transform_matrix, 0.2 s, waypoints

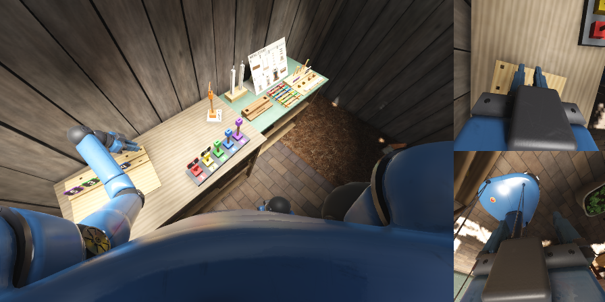R 150 -204 856, 1 0 -100, 0 -100 0, 94. L 546 402 976, 23 -40 -89, -86 -50 0, 21. Base. Camera 95 -9 1648, 47 -7 -88, -14 -99 0
right matrix: 1.000 -0.001 0.005 0.150 -0.001 -1.000 0.001 -0.204 0.005 -0.001 -1.000 0.856; gripper: 0.094
left matrix: 0.448 -0.863 0.233 0.546 -0.764 -0.505 -0.401 0.402 0.464 0.001 -0.886 0.976; gripper: 0.021
base: 0.000 0.000 0.000

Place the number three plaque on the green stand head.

right matrix: 1.000 -0.001 0.005 0.150 -0.001 -1.000 0.001 -0.205 0.005 -0.001 -1.000 0.856
left matrix: 0.444 -0.872 0.204 0.538 -0.793 -0.489 -0.364 0.452 0.417 0.000 -0.909 0.962
